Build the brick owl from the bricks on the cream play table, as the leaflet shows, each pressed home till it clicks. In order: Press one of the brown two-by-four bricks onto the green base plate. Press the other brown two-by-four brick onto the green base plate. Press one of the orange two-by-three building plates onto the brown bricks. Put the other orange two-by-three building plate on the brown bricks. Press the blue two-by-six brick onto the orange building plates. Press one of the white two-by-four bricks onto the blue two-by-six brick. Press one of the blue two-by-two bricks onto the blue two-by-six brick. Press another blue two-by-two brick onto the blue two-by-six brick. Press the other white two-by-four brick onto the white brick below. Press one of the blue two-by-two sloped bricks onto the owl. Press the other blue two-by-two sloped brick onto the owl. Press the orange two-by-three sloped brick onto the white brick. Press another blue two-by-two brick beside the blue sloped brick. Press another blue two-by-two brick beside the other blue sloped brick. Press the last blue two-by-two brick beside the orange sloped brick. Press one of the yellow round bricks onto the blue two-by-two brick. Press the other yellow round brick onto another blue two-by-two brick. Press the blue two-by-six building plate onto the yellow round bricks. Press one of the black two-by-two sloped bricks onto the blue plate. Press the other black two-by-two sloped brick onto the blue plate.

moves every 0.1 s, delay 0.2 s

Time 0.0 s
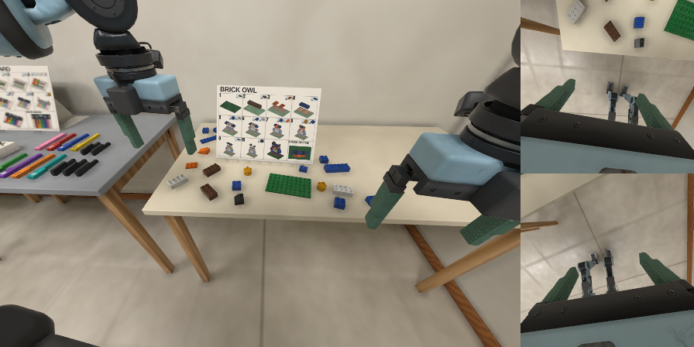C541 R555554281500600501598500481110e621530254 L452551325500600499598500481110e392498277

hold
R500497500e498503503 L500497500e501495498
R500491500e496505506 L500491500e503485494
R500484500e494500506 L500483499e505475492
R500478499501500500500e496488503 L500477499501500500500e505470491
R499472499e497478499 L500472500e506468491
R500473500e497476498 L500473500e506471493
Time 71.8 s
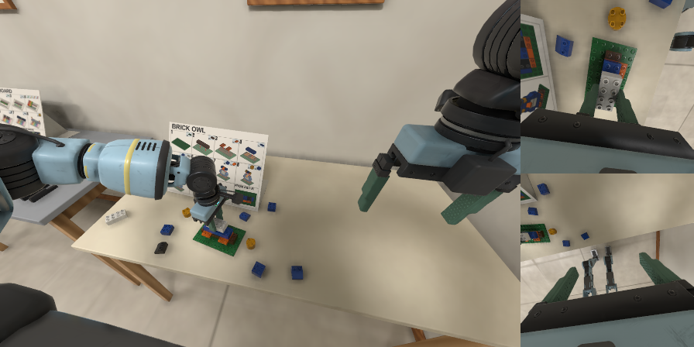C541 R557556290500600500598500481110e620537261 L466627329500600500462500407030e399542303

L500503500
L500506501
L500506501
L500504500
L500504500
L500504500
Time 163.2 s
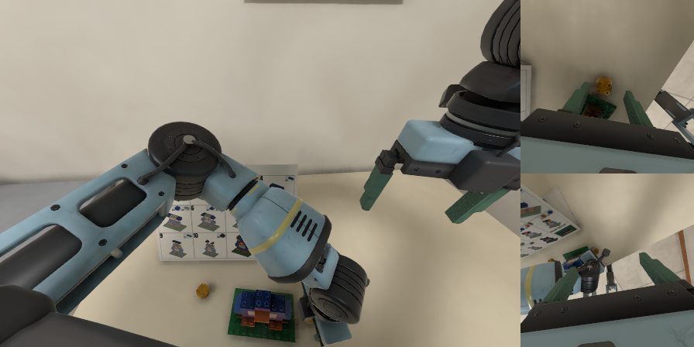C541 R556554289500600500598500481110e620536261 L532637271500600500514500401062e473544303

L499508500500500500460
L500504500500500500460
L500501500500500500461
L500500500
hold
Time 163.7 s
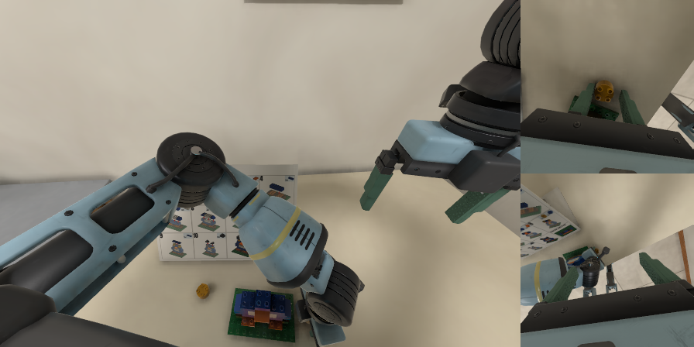C541 R556554289500600500598500481110e620536261 L532641271500600500514500401031e473547303

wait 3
L500498500
L500490500
L499478500500501500500e497483501
L497460500500503500500e492472502
L495445500500506500500e484462503
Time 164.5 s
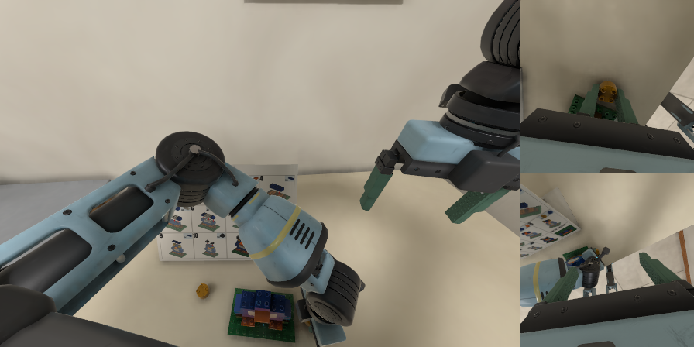C541 R556554289500600500598500481110e620536261 L532638271500600500514500401030e472544303

L491437501500509500500e479459502
L487437501500511500500
L481449501500510501500
L474465502500508501500
L468485504499507500500
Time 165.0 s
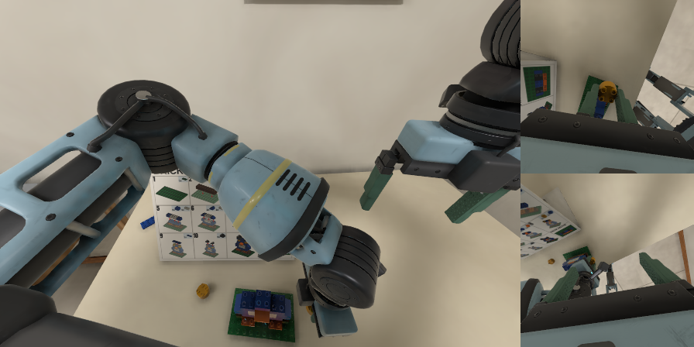C541 R556555289500600500598501481110e620536261 L526607272500600500498500400030e461525305

L465502504499506500500e466497506
L473510503
L484510502500501501500
L494507501
hold
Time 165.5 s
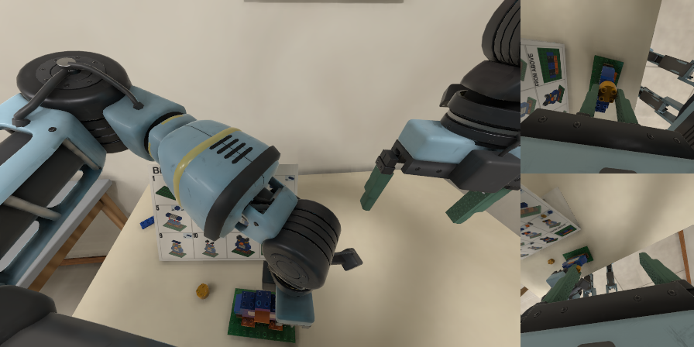C541 R556554289500600500598500481110e620535261 L512604273500600500490500400030e447522307

hold
hold
Re501496498 L499508500e504500500
L499516500
L499516500
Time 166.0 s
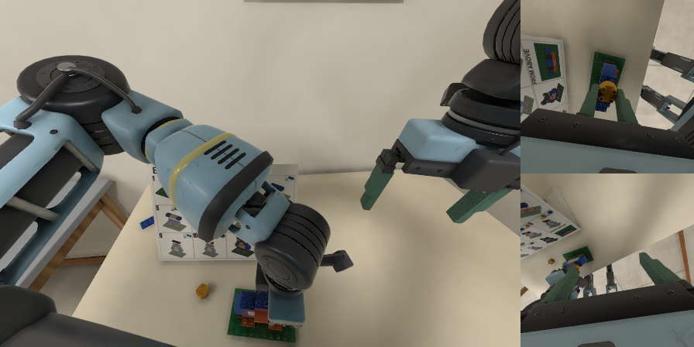C541 R556555289500600500598500481110e620536261 L511608273500600499490499401030e447524307

L498513500
L498507501
L499505500
L500505500
L500507500
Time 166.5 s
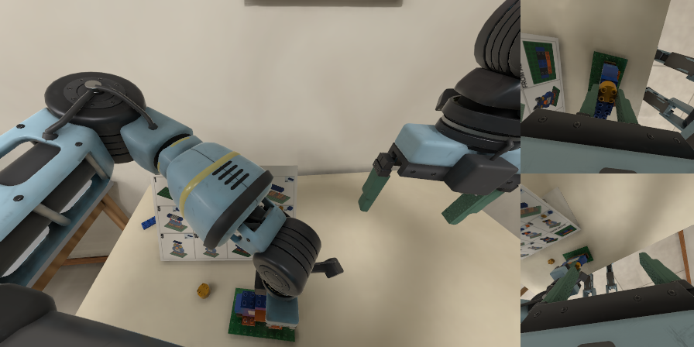C541 R557556290500600500598500481110e620536261 L510615274500600500490500401030e448528309

L500509500
L500508500
hold
L500507500500500500500
L500504500
L500501500
hold
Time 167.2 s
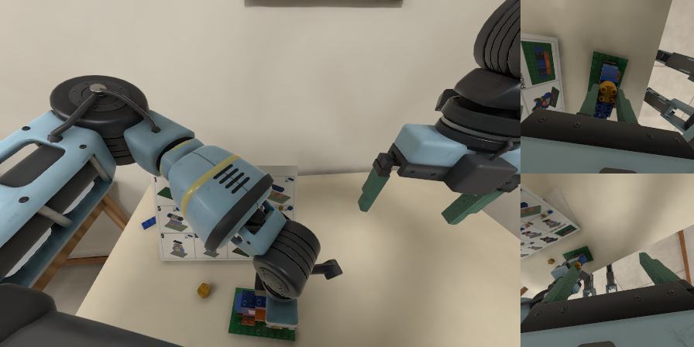C541 R556556290500600500598500481110e620536261 L510615274500600500490500401030e449529309

hold
L500501500500501500520
hold
L500500500500500500500
hold
L500500500
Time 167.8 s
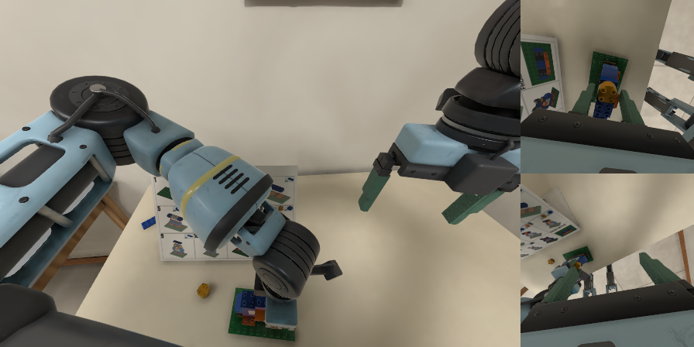C541 R556556289500600500598500481110e620536261 L510616274500600500489500401050e448529309

hold
L500499500
L500491500
L500481500
L497472501500499500500
L491470502500496500500e483480496
L477479506500488500500e471481496
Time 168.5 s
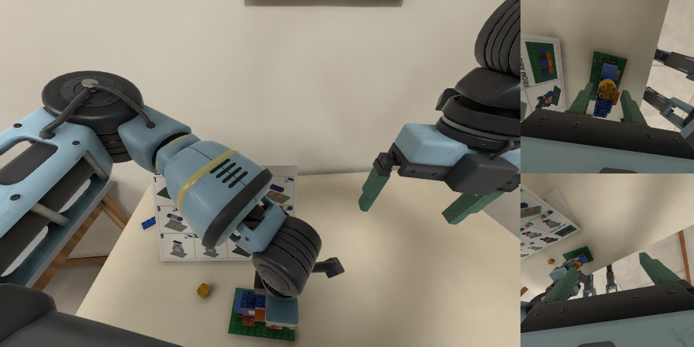C541 R556556290500600500598500481110e620536261 L510610274500600500489500401050e446525308

L462491509500480500500
L448500513500472500500
L441506515500467500500
L442517514500464500500e438508489
L448529513499464500500
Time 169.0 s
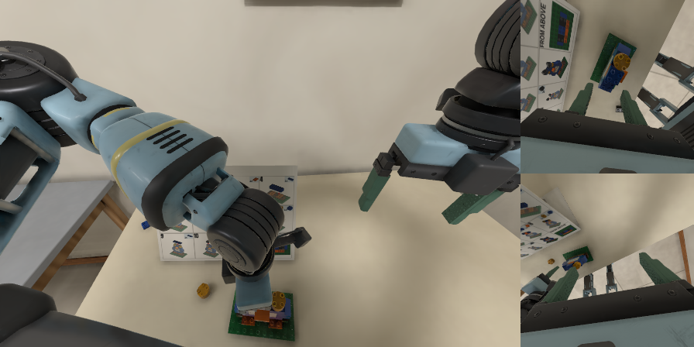C541 R556556289500600500598501481110e620536261 L491603279500600500524500403050e420520305

L458542511499464501500
L467550508500466501500
L475548506500473501500
L480539505500482500500e479538494
L486527504501491500500e482533493
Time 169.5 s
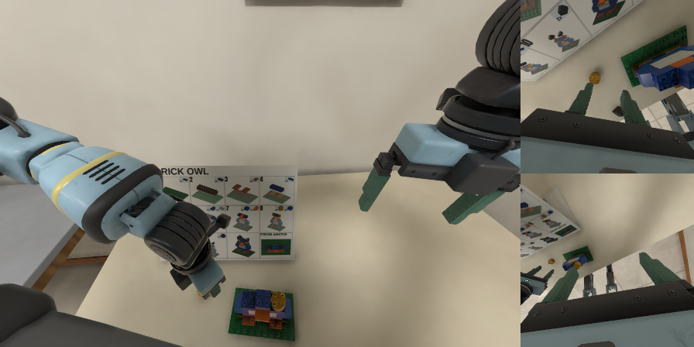C541 R556556289500600501598501481110e620536261 L468623285500600500578500437050e400535302

L491516503e488522494
L496507501e496507498
Le499503499
L501500500
hold
